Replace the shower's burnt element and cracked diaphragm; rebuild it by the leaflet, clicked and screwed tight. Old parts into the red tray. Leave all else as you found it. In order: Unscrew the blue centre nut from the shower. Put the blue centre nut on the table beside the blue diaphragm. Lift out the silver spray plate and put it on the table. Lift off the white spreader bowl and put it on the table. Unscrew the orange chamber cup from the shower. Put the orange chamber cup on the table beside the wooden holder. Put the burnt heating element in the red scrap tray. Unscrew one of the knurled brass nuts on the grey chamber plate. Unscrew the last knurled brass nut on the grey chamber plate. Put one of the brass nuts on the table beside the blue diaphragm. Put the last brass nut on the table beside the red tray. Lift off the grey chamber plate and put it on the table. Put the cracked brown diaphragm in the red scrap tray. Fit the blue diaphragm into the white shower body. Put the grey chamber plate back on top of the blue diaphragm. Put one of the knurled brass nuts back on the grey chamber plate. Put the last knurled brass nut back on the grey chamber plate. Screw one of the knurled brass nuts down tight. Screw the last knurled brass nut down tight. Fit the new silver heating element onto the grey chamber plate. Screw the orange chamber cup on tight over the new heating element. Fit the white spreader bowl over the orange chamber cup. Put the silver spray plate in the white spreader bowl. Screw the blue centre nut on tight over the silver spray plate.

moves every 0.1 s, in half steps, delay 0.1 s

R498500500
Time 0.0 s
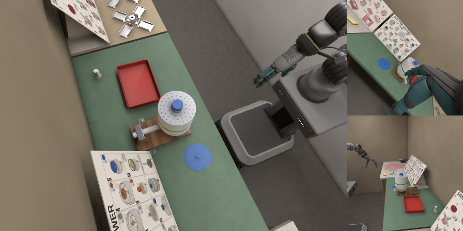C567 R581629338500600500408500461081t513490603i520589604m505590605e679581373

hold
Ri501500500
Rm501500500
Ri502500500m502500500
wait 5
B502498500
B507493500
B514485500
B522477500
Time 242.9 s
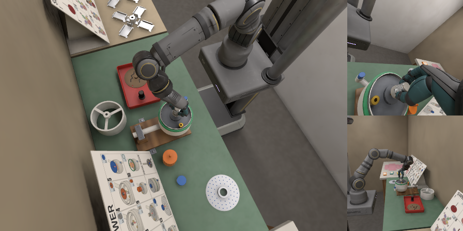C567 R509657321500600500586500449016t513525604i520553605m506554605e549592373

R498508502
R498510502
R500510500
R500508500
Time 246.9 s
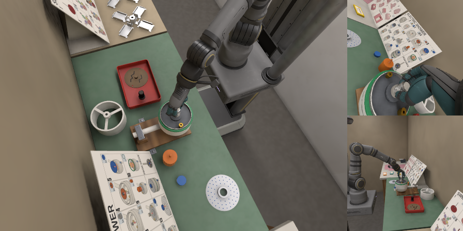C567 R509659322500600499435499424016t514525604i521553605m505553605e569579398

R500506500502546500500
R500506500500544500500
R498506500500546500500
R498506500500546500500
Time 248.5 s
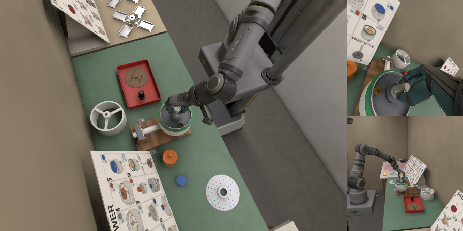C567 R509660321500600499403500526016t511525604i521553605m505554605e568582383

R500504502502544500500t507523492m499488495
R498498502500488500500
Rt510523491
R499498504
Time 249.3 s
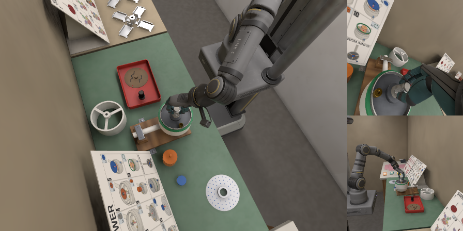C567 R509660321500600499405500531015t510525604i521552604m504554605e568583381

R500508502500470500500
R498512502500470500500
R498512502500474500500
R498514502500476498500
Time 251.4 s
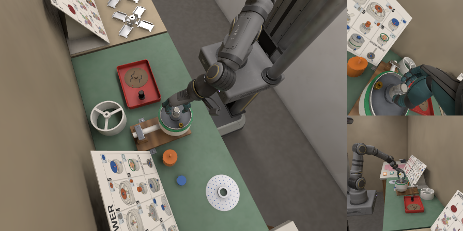C567 R509657321500600499400500495041t515513604i521567605m504566605e569580390

R495446465500444500500i500510500
R493468451500420500500i500504500m501505501
R492492438500404500500t499498500
R490504436500400500500
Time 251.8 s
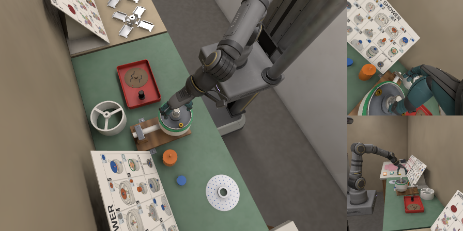C567 R508649314501600500408500460068t513499604i520579605m505579605e569580393

R489514434500398502500
R487520434498396502500e447518461
R487530432498394502500e423528455
R487538430498392500500
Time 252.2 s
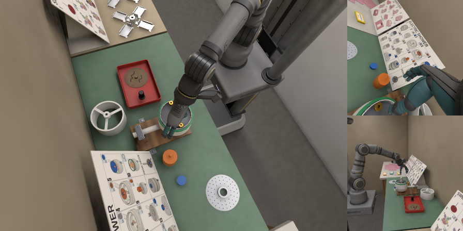C567 R507651303500600501450501414068t513499604i520579605m506580606e564582388

R490554428498390498500
R492570428496390497500
R492586442496408497500
R495598461496436497500
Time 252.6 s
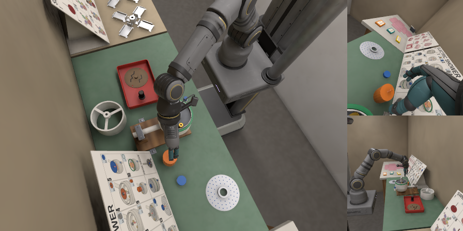C567 R505661290499600501515501401068t513499604i520579605m506580606e546591377

R498590482498466498500
R501574494
R498544500
R500522502
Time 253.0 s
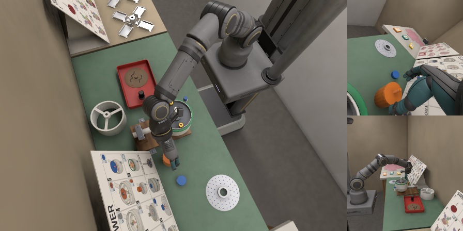C567 R505675286500600500536500407068t513499604i520579605m506580606e535604370

hold
hold
hold
hold
R500512502
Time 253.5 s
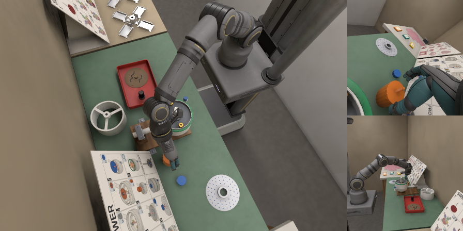C567 R505678286500600500536500407068t513499604i520579605m506580606e534605370

R500526502
R500536502
R500534502
R500528502
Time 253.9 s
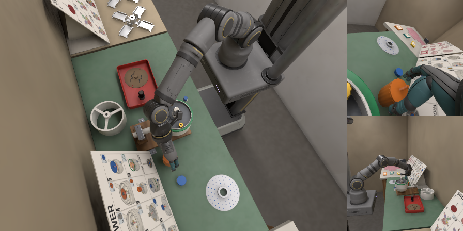C567 R505683286500600500536500407068t513499604i520579605m506580606e533606370

R500520502
hold
hold
hold
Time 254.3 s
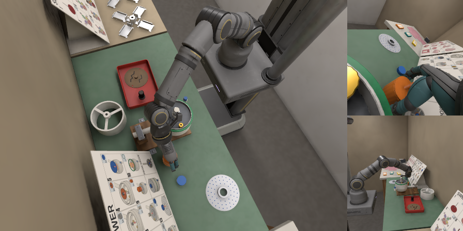C567 R505686286500600500536500407068t513499604i520579605m506580606e532608369

Rt500504500i500497500m500498500
Rt500506500i500495500m500496500
Rt500506500i500495500m500496500
Rt500506500i500495500m500495500
Rt500506500i500495500m500495500
Rt500505500i500495500m500495500
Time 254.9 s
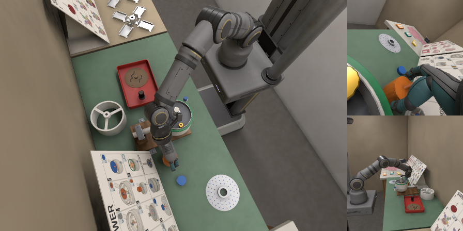C567 R505686286500600500536500407057t513505604i520574605m506575606e532608369

Rt500505500i500495500m500495500
Rt500499500i500499500m500495499
Rt500505500i500498500m500498499
Rt501513499i499495500m500495499
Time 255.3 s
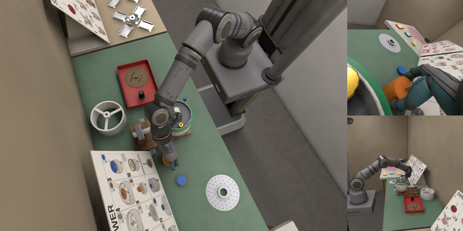C567 R505686286500600500536500407050t513508604i520570605m506570606e532608369

Rt501522497i499491499m500493498
Rt501522497i499490499m499491498
R498496502t501522497i499488499m499489498
R500482502500498500500
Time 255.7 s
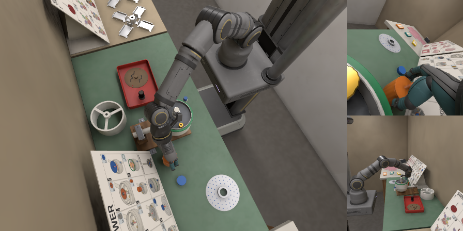C567 R505686286500600500536500407047t513510604i520569605m505570605e532608369

R500460502500494500500m500489498
R499426504500484502500
R501398510500474500500
R501374520500464500500
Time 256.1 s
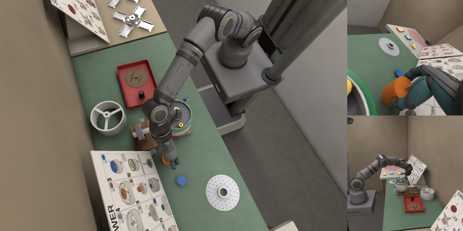C567 R505678286500600500541500409047t513510605i520569605m505570605e533606370

R504362533500458500500
R503358549500454500500
R506362563502454500500
R507374582502454498500
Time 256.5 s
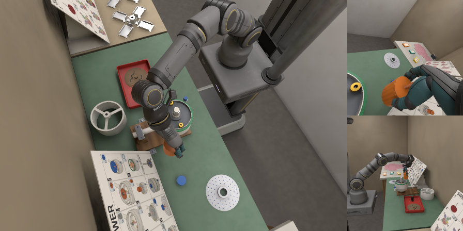C567 R505654292499600500563500422047t513510605i520569605m505570605e534603372

R511388596502454498500
R511416611500458498500
R511450612500460498500
R509500598502464498500
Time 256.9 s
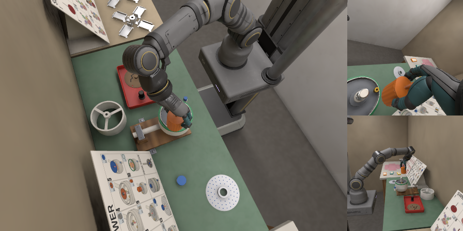C567 R507635309499600500581500442047t513510605i520569605m505570605e536597378

R508544574502466498500
R504578543502468498500e501496508
R501588520500470500500
R499576506500480500500
